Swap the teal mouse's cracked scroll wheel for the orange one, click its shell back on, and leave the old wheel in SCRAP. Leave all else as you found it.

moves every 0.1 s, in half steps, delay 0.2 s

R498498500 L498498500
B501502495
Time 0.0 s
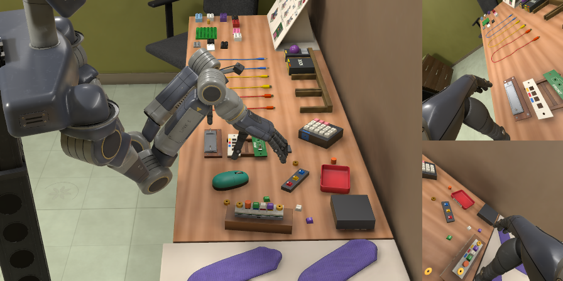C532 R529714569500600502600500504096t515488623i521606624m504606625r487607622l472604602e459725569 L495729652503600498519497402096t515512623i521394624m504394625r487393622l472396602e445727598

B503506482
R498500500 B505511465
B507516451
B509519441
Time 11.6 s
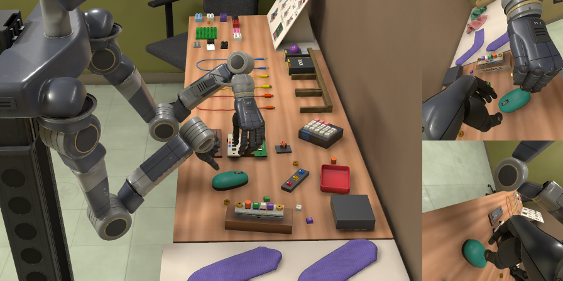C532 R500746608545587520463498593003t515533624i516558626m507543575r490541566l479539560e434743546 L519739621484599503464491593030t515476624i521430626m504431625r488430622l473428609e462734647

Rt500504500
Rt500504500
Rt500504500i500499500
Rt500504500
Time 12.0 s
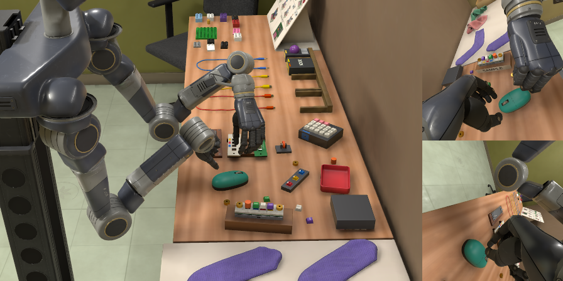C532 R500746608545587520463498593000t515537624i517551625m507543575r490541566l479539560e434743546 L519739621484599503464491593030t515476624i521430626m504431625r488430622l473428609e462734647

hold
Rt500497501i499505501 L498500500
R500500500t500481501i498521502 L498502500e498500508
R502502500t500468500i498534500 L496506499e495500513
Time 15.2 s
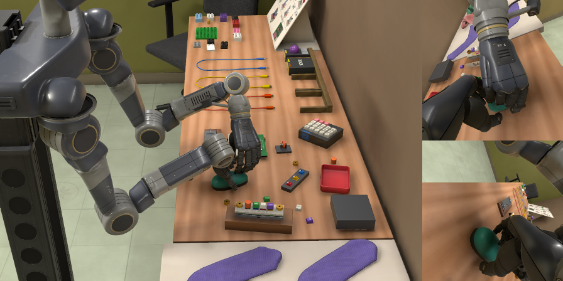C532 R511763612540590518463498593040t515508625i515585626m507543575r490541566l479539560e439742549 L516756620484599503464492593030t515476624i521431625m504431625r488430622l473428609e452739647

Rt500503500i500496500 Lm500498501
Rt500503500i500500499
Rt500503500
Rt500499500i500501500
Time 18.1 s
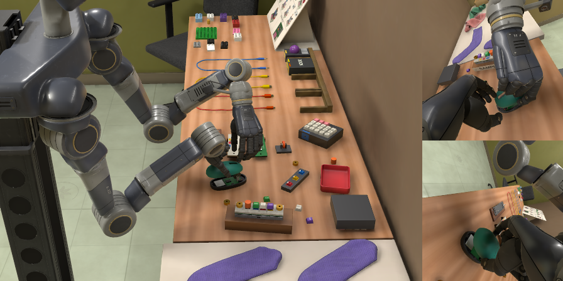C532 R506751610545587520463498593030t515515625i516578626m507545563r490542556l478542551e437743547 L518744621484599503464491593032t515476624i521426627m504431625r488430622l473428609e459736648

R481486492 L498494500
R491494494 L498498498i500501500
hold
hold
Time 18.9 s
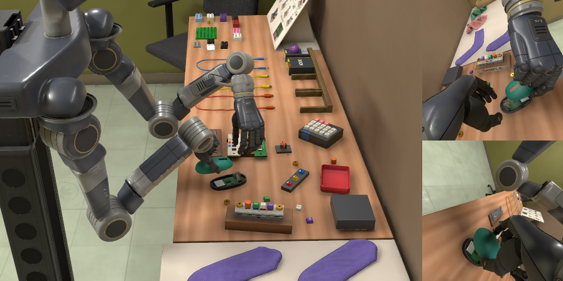C532 R499746608545587520463498593030t515515625i516578626m507545563r490542556l478542551e434743545 L519740621484599503464491593030t515476624i521431625m504431625r488430622l473428609e461734650

hold
hold
hold
hold
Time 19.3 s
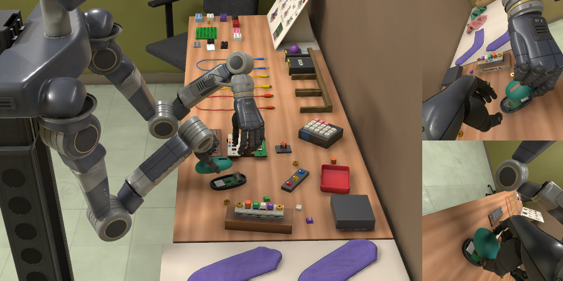C532 R499746608545587520463498593030t515515625i516578626m507545563r490542556l478542551e434743545 L519740621484599503464491593030t515476624i521431625m504431625r488430622l473428609e461734650

hold
hold
hold
hold
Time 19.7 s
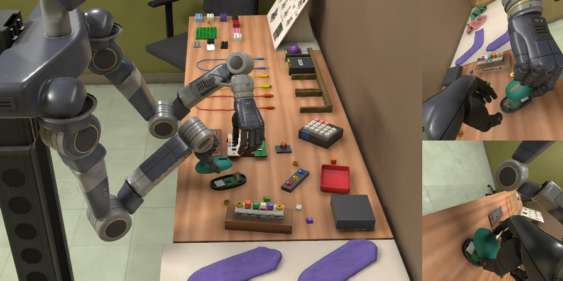C532 R499746608545587520463498593030t515515625i516578626m507545563r490542556l478542551e434743545 L519740621484599503464491593030t515476624i521431625m504431625r488430622l473428609e461734650

hold
hold
hold
hold
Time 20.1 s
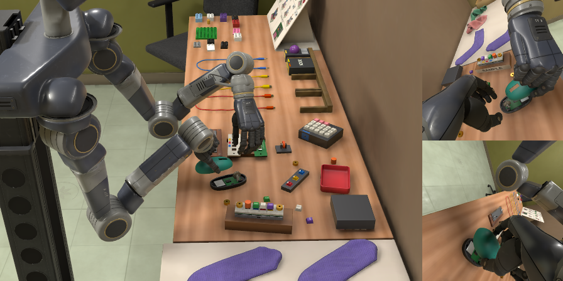C532 R499746608545587520463498593030t515515625i516578626m507545563r490542556l478542551e434743545 L519740621484599503464491593030t515476624i521431625m504431625r488430622l473428609e461734650

Rt503531492r500501499
hold
hold
hold
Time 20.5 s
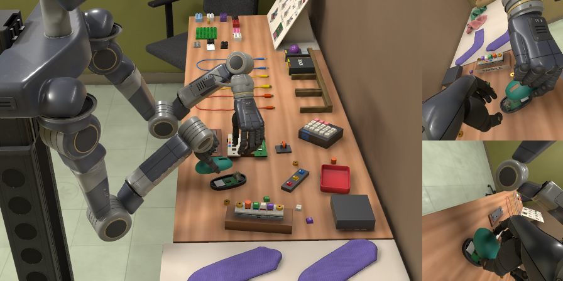C532 R499746608545587520463498593030t515515625i516578626m507545563r490542556l478542551e434743545 L519740621484599503464491593030t515476624i521431625m504431625r488430622l473428609e461734650

hold
hold
hold
hold
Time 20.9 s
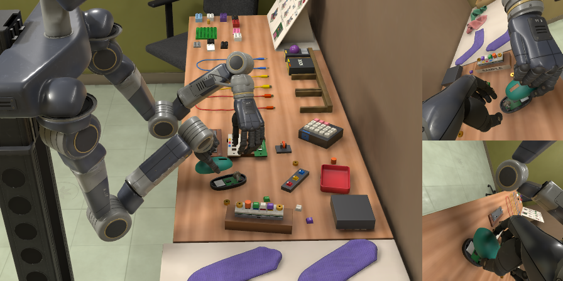C532 R499746608545587520463498593030t515515625i516578626m507545563r490543556l478542551e434743545 L519740621484599503464491593030t515476624i521431625m504431625r488430622l473428609e461734650

hold
hold
hold
hold
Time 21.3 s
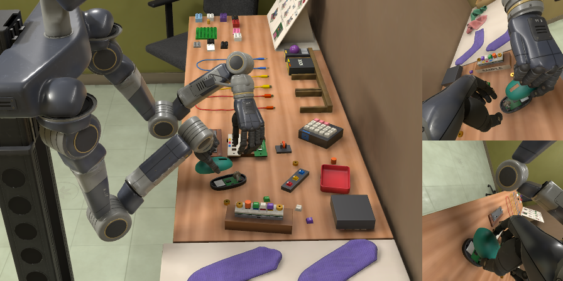C532 R499746608545587520463498593030t515515625i516578626m507545563r490543556l478542551e434743545 L519740621484599503464491593030t515476624i521431625m504431625r488430622l473428609e461734650

hold
hold
hold
hold
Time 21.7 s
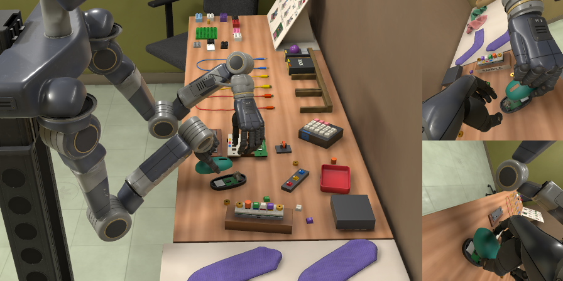C532 R499746608545587520463498593030t515515625i516578626m507545563r490543556l478542551e434743545 L519740621484599503464491593030t515476624i521431625m504431625r488430622l473428609e461734650

hold
hold
hold
hold
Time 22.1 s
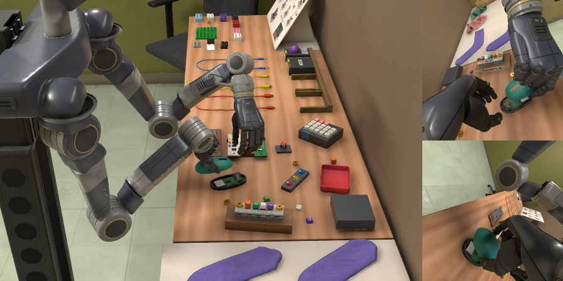C532 R499746608545587520463498593030t515515625i516578626m507545563r490543556l478542551e434743545 L519740621484599503464491593030t515476624i521431625m504431625r488430622l473428609e461734650

hold
hold
hold
hold
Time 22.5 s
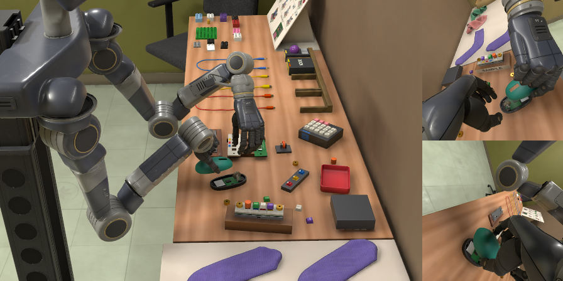C532 R499746608545587520463498593030t515515625i516578626m507545563r490543556l478542551e434743545 L519740621484599503464491593030t515476624i521431625m504431625r488430622l473428609e461734650

hold
hold
hold
hold
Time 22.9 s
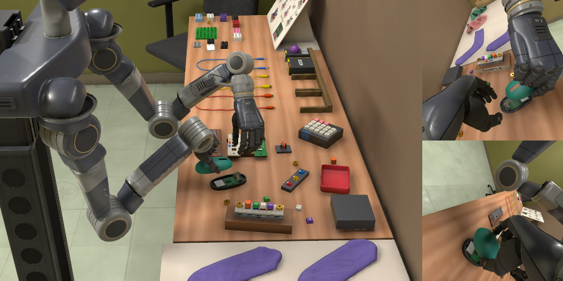C532 R499746608545587520463498593030t515515625i516578626m507545563r490543556l478542551e434743545 L519740621484599503464491593030t515476624i521431625m504431625r488430622l473428609e461734650

hold
hold
hold
Rt504531492 Li500499500
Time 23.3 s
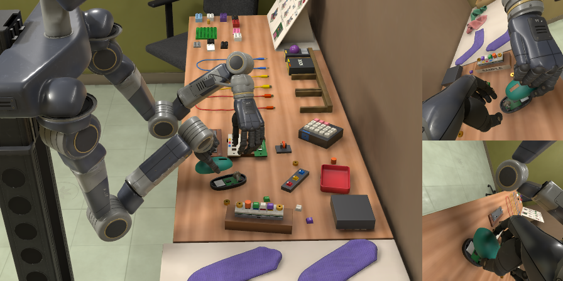C532 R499746608545587520463498593030t515515625i516578626m507545563r490543556l478542551e434743545 L519740621484599503464491593030t515476624i521431625m504431625r488430622l473428609e461734650

Lt500505501i500493501m500505497r500502499
Lt500516502i498481502m501517485r501514492l501508498
Lt500526501i495474501m502525467r502529472l505524488
Lt501528498i495475498m502519458r502526457l506532470
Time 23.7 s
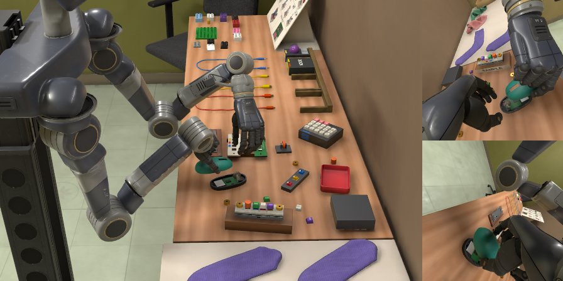C532 R499746608545587520463498593030t517515625i516578626m507545563r490543556l478542551e434743545 L519740621484599503464491593031t515476625i521429626m504432625r488430622l473428609e461734650

Lt500523497i496481496r502515456l505524460
Lm501501482r501503472l501510464
Lm500500492r500500488l501502482
Lr500499496l501500495
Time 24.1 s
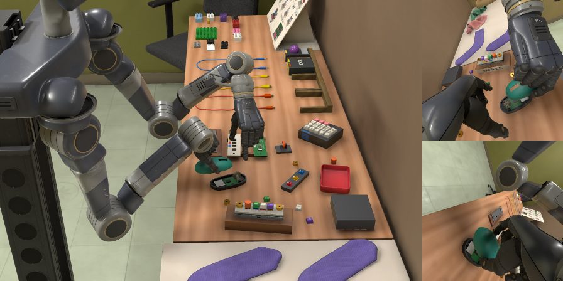C532 R499746608545587520463498593030t517515625i516578626m507545563r490543556l478542551e434743545 L519740621484599503464491593062t516506624i516401626m506456582r490460579l478460581e461734650

Ll501500498
hold
Rt501531492
Ll500500499
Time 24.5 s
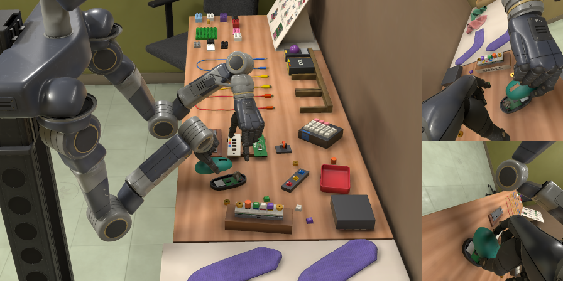C532 R499746608545587520463498593030t517515625i516578626m507545563r490543556l478542551e434743545 L519740621484599503464491593072t515512623i515394624m506456574r490460567l479462563e461734650

Ll500500499
hold
hold
Ll500499499
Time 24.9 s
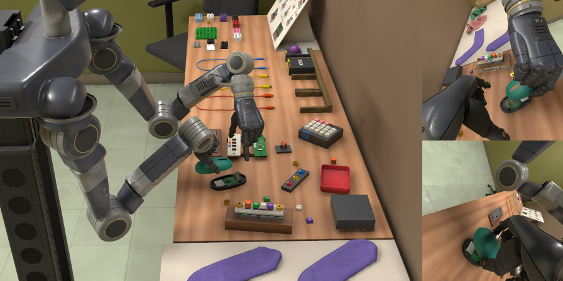C532 R499746608545587520463498593030t517515625i516578626m507545563r490543556l478542551e434743545 L519740621484599503464491593072t515512623i515394624m506456574r490460566l479462561e461734650

hold
hold
hold
hold
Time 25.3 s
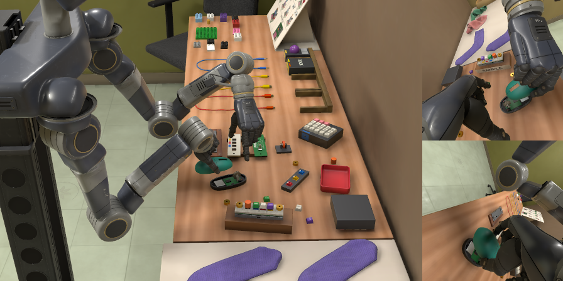C532 R499746608545587520463498593030t517515625i516578626m507545563r490543556l478542551e434743545 L519740621484599503464491593072t515512623i515394624m506456574r490460566l479461560e461734650

hold
hold
hold
hold
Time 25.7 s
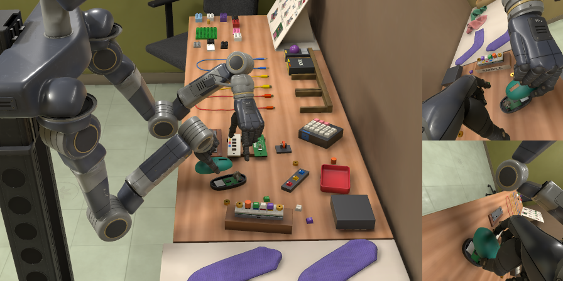C532 R499746608545587520463498593030t517515625i516578626m507545563r490543556l478542551e434743545 L519740621484599503464491593072t515512623i515394624m506456574r490460566l479461560e461734650

hold
hold
hold
hold
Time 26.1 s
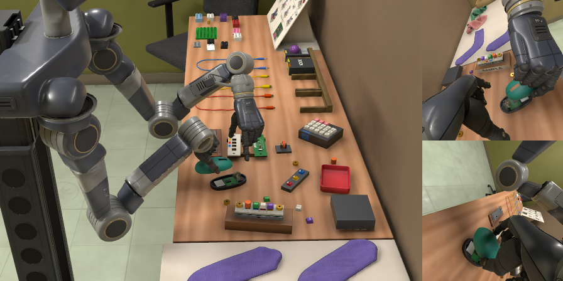C532 R499746608545587520463498593030t517515625i516578626m507545563r490543556l478542551e434743545 L519740621484599503464491593072t515512623i515394624m506456574r490460566l479461560e461734650

hold
hold
R492498490t500528493i503472492 L498500500498494500500t500488502i500506502
R486498481500500498500t499525495i502475494 L496502499498484500500t500482502i500512502
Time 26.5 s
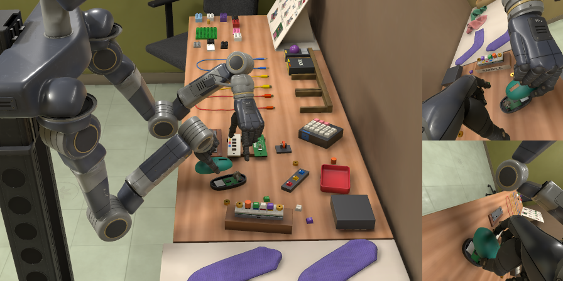C532 R499746608545587520463498593030t517515625i516578626m507545563r490543556l478542551e434743545 L519740621484599503464491593072t515512623i515394624m506456574r490460566l479461560e461734650

R475498464498502498500t500523495i502477494 L494506499496472501500
R465498452496502497500t501522496i502478495 L494506499492460500500t500488500i500511500
R462500445497502495500t501521496i502480496 L494510499490450500500t500489500i500510500
R464504448497502495500t501520496 L492512500487444501500t500487500i500510500
